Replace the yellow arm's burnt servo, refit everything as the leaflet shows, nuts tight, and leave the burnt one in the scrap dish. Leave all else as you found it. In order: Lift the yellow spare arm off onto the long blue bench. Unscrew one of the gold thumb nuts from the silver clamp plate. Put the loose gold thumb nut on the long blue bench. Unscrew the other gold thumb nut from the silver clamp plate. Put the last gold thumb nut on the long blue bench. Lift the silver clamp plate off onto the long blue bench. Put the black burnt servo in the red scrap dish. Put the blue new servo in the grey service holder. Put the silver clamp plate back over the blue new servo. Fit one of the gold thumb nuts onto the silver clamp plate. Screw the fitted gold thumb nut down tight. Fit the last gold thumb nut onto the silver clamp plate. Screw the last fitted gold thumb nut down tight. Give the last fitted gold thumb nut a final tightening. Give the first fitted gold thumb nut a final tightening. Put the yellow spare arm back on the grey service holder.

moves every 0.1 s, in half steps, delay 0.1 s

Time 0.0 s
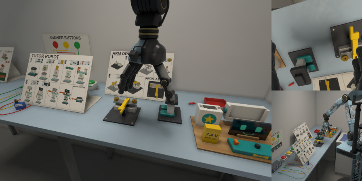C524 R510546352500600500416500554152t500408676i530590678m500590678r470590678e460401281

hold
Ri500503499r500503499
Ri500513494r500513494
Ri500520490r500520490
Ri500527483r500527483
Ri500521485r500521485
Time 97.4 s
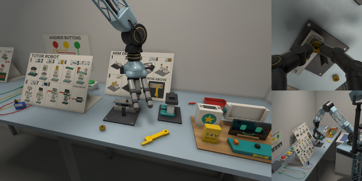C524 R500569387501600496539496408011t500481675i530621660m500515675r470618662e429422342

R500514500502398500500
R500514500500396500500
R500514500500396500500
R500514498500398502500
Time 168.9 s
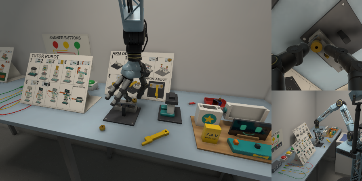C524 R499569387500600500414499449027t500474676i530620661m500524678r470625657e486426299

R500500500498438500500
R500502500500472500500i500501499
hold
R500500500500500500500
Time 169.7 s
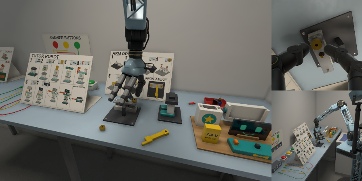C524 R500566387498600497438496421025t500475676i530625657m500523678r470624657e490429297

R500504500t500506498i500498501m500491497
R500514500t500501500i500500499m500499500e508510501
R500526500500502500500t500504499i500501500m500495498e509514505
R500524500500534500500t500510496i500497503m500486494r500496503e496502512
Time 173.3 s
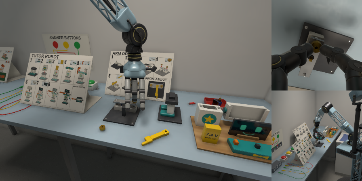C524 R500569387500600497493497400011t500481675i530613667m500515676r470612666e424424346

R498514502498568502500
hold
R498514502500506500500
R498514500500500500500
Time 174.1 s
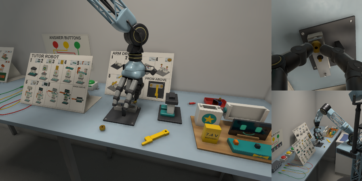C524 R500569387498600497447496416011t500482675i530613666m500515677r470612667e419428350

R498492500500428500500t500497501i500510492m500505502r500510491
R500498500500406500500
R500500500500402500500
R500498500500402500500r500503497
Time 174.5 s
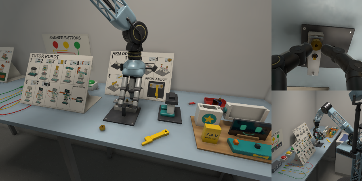C524 R500568387500600496488496401016t500479676i530624657m500519678r470621660e423424346

R500498500502400500500r500503497
R498500500502400500500r500503497
R500498498500402500500
R500500500500402500500r500506495
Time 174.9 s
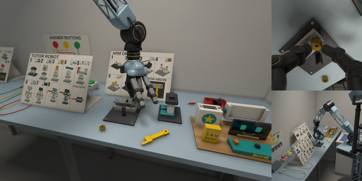C524 R500567387502600497558497419017t500479676i530625657m500519678r470619662e430419339

R500500500500402500500
R500500498500402500500r500505496
R500498498500402500500r500503497
R500498498500402500500
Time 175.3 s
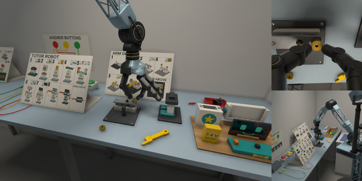C524 R499567387504600499595496470017t500479676i530625657m500519678r470623659e437416332

R500500498500402502500
R500500500500402502500
R502500500500402500500
R500500500502402500500
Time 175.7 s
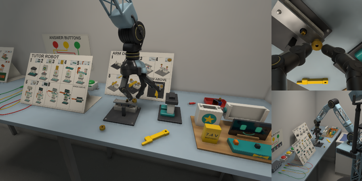C524 R499567387503600501586497551017t500479676i530625657m500519678r470625657e446414325

R500500498500402502500
R502500498500402502500
R500500500500402500500
R500500500500402500500
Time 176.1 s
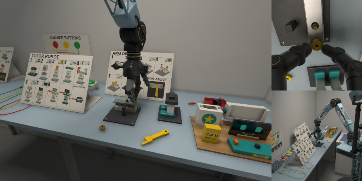C524 R499567387501600503529497596017t500479676i530625657m500519678r470625657e456414318

R502500498500402500500
R502500500500402502500
R502500500500402502500
R502500500500402500500
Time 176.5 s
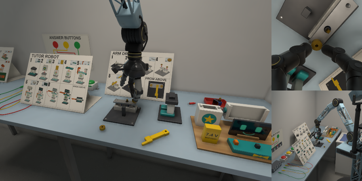C524 R499567387499600503457497590017t500479676i530625657m500519678r470625657e465416312

R500500500500402500500
R500502500500402502500
R500502500500402502500e550524470
R500500500500402500500
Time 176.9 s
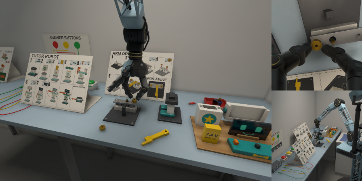C524 R499567387497600501408497538017t500479676i530625657m500519678r470625657e475419306

R500500500500402500500
R500500502500402500500
R500502500500402500500
R500500500500404500500
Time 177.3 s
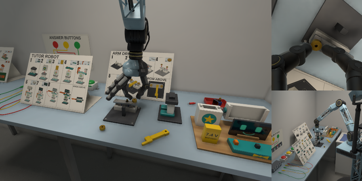C524 R499567387497600499403497475017t500479676i530625657m500519678r470625657e484425301

R500500500500436500500
R500500500500474500500
R498500500
hold
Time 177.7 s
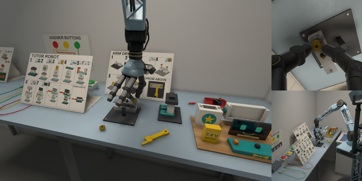C524 R500567387498600497433497426017t500479676i530625657m500519678r470625657e488428298

Rt500501500m500498500
R500512500t500503499i500499501m500495498r500499501
R500524500500504500500t500501500i500501500m500499500r500500501
R500522500500534502500t500501500m500499500
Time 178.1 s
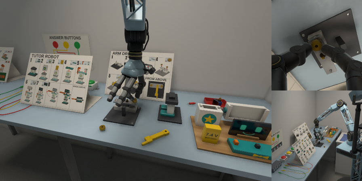C524 R500568387498600497432497426014t500480676i530625657m500517678r470625657e489428299

R500512500502572500500t500499500m500502501
R500512500500594500500t500504499i500498502m500494499r500498501
R498512500500600500500i500497503r500497503
R500512500500602500500i500496503r500497502
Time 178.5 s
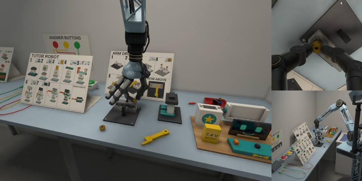C524 R499570387497600499408497462013t500481675i530624658m500517677r470623659e485426302

R500512500500602500500m500495499r500499501
R500512500500602500500i500497502r500499501
R500512500500602500500i500495504r500497503
R500512500500604500500r500499501
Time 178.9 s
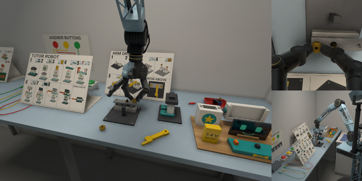C524 R499570387497600501406496535012t500481675i530619661m500516676r470620661e476421307

R500512500500602500500
R500512500500600500500
R500512500500600500500
R500512500500602500500
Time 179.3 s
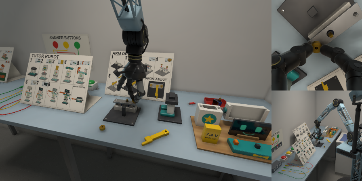C524 R499570387499600503455496589012t500481675i530615665m500516676r470619662e467417312

R500512500500602500500
R500512500500600500500
R500512500498600502500
R500514500498600502500
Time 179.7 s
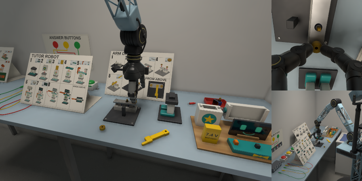C524 R499570387501600504527496596012t500481675i530615665m500516676r470619662e457415319

R500514500500600500500
R500512498500600500500
R500514498498600500500
R498514500498600500500
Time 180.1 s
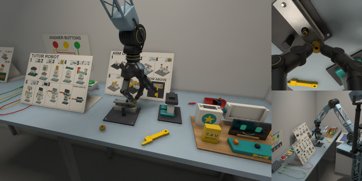C524 R500570387503600503585496553012t500481675i530615665m500516676r470619662e447415326

R498514500498602500500
R498514498498602500500
R498514500498604500500
R498514500500606500500
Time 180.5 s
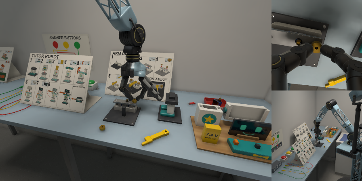C524 R500570387503600500598497481012t500481675i530615665m500517676r470619662e438417334

R498514498500606500500
R498514498498604502500
R498514500498604502500
R498514500500604500500
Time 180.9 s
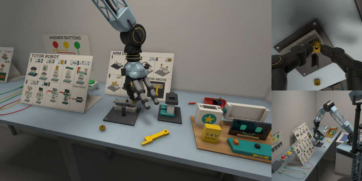C524 R500570387502600498557497418012t500481675i530615665m500516676r470619662e429421341

R496514499500602500500
R496514499498600502500
R498514500498600502500
R498514500500588500500
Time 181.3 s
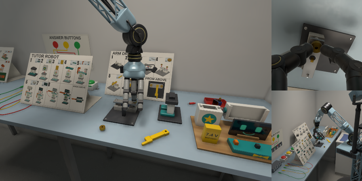C524 R500570387500600497485497401012t500481675i530615665m500517676r470619662e422426348

R496514499500552500500
hold
hold
R498500502t500503499
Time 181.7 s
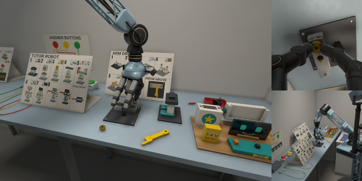C524 R500570387499600497447497416012t500481675i530615665m500516676r470619662e418429351

R498488502500494502500t500501500m500498500
R498488500500458500500t500501500m500501500
R500492498500420500500t500499500m500501500
R500498500500402500500t500497501i500504497m500502501r500502498
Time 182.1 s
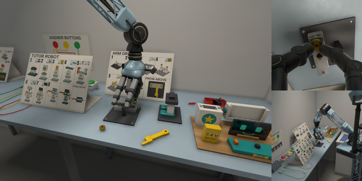C524 R499568388498600497451496413009t500482675i530615665m500515676r470619662e418427349

R500500500500398500500i500507494m500502501r500504497
R498500500500398500500i500507494m500503501r500505496
R500498500502400500500i500506495
R500498500500400500500t500499500
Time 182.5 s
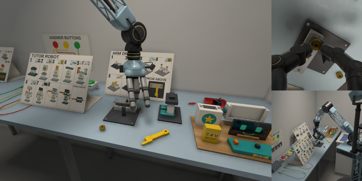C524 R499568387501600496522496402014t500480676i530619661m500517677r470621661e425422343

R500498500500398500500r500502498
R500500500500398500500
R500500498502400500500r500503497
R500500498500400500500
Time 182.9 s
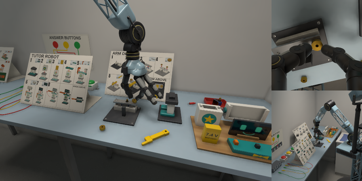C524 R499568388503600498588496452016t500479676i530624657m500519678r470622659e433418336

R500500498500400500500
R500500500500400502500
R500500498500400502500
R502500498500398500500
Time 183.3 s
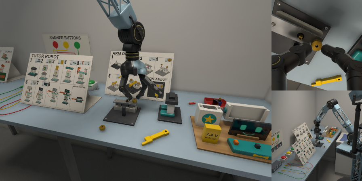C524 R499568387504600500599496516016t500479676i530624657m500519678r470622659e442415329

R502498500502398500500
R500498500502400502500
R500500498500400502500
R500502498500400500500
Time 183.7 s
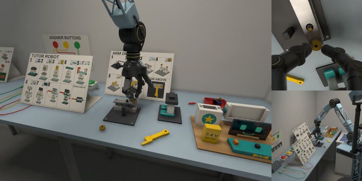C524 R499567387502600503553496585016t500479676i530624657m500519678r470622659e452414321

R502500500500400500500
R502498498500400500500
R502500500500400500500
R500502500500398500500
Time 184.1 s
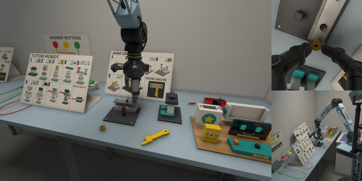C524 R500567387500600503480497598016t500479676i530624657m500519678r470622659e461415315

R500502500500398502500
R502500500500400502500
R502500500500400500500
R500500500500400500500
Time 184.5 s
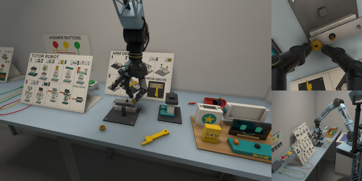C524 R499568387497600502424497565016t500479676i530624657m500519678r470622659e471418309

R500500500500400500500
R500500500500400500500
R500500502500398500500
R500500500500398500500
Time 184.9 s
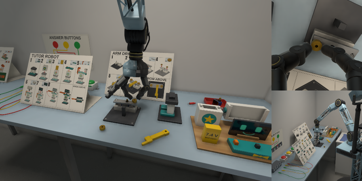C524 R500568387497600499401497485016t500479676i530624657m500519678r470622659e480422303

R500500500500422500500
R500500500500462500500
hold
hold
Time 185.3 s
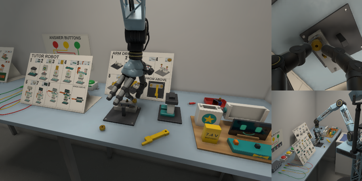C524 R500567387498600498424497435016t500479676i530624657m500519678r470622659e486426300

hold
R500514500r500502498
R500526500500508500500t500505498i500498501m500494498r500501499
R500522500500542502500t500501500i500500499m500500501r500503497
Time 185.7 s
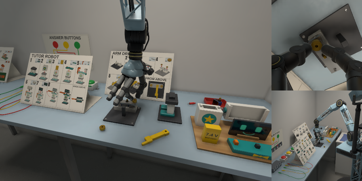C524 R500568387498600498424497436016t500479676i530624657m500519678r470622659e486426300

R498508500500580500500t500503499i500501499m500496499r500503497
R498510500500600500500t500504499i500498502m500493498r500501499
R498508500500604500500
R498508498500604500500i500495504r500500499
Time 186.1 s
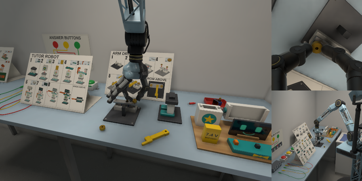C524 R500570387497600499402497479016t500480675i530624658m500519677r470621661e481424304

R498508500500602500500i500495504r500501499
R498508500500602502500
R500510500500604502500
R500510500500604500500r500503497
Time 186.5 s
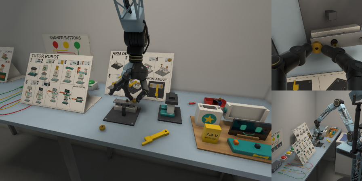C524 R500570387497600502415496552015t500480675i530618662m500518677r470617664e473420309

R498508500500602500500
R498510500500602500500
R500510502500602500500
R500508502498604500500
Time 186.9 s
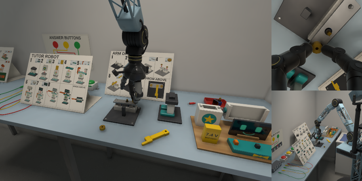C524 R499570387499600504474496596016t500480675i530617663m500519677r470615665e463417315

R500510500498604500500
R500510500500602500500
R500510500500602500500
R500510500500604500500
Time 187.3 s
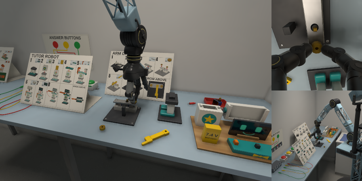C524 R499570387501600503547496588015t500480675i530617663m500518677r470615665e453415322

R500510500498604500500
R500510500498602500500
R500510500498602500500
R500510500500604500500
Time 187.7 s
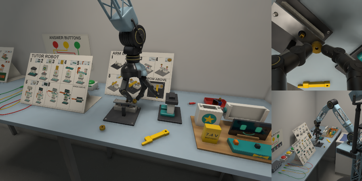C524 R499570387503600501595497531015t500480675i530617663m500519677r470615665e443416330

R500510500500604500500
R500510498498602500500
R498510500498602500500
R498510500498604500500
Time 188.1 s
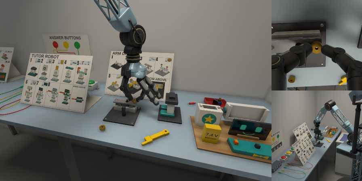C524 R500570387503600499590497457015t500480675i530617663m500519677r470615665e434419337

R498510498498604500500
R498510500498602500500
R498510500498602500500
R498510500500602500500
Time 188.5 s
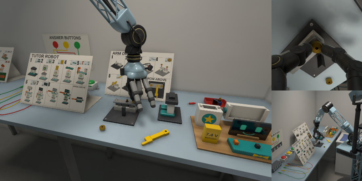C524 R500570387501600497544497410015t500480675i530617663m500518677r470615665e426424345

R498510498500602500500
R498510498498604502500
R498510500498580502500
R498510500500540500500
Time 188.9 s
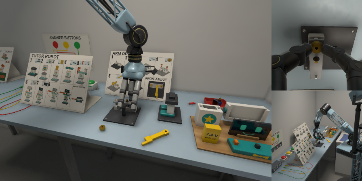C524 R500570387499600497462497408015t500479675i530617663m500518677r470615665e419429351

hold
hold
R496496499t500503499m500495499r500504497
R496484499498492502500t500501500m500498500r500502499
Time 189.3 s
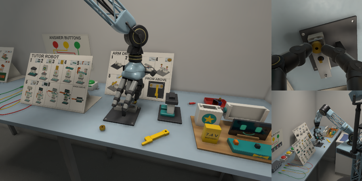C524 R500570387498600498446497416016t500480675i530617663m500518677r470615665e417430352

R498486500500458500500t500501500m500501500r500499500
R500492500500422500500t500498500i500501499r500501500
R500498498500402500500i500504497m500503501r500505496
R500500500500398500500t500498501i500506495r500508494
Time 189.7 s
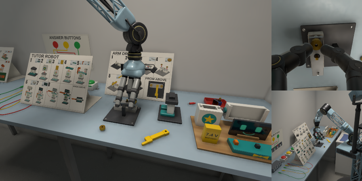C524 R499568387499600497473497404014t500480675i530617663m500518677r470615665e419427349

R500498500500400500500i500505496r500507495
R500498500500400500500i500504497r500504496
R500500500502400500500
R500500500502400500500i500501499m500501501r500502498
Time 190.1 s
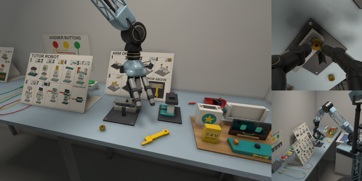C524 R500568387501600496538496408017t500478676i530623658m500519678r470622659e426422343

R500498500500400500500
R498500500500400500500
R500500498500400500500i500503497
R500500498500400500500
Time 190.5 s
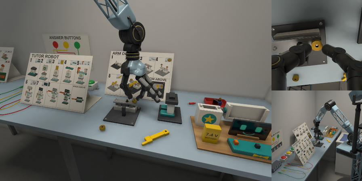C524 R499568388504600499595496468019t500478676i530622660m500520678r470624657e434417335

R500498500500400500500
R500498500500400502500
R502500498500400502500
R502500498502400500500
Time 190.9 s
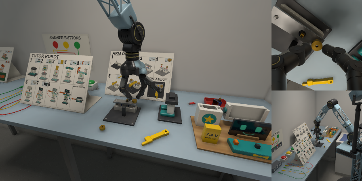C524 R499568387504600501594496533019t500478676i530622660m500520678r470624657e443415328

R500500498502400500500
R500498498500402500500
R500500500500402502500
R500500500500400502500
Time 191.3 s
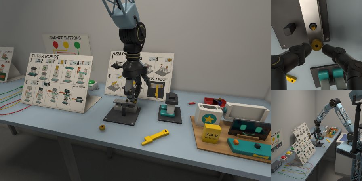C524 R500568387502600503538496592019t500478676i530622659m500520678r470624657e452414321

R502500498500400500500
R502500500500400500500
R500500500500400500500
R502502500500400502500
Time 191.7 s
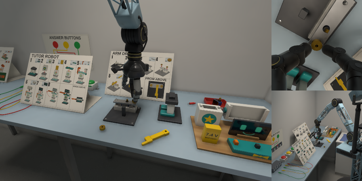C524 R499568387499600503465497594019t500478676i530622659m500520678r470624657e462415314

R502500500500400502500
R502500500500400500500
R500500500502400500500
R500500500500400500500
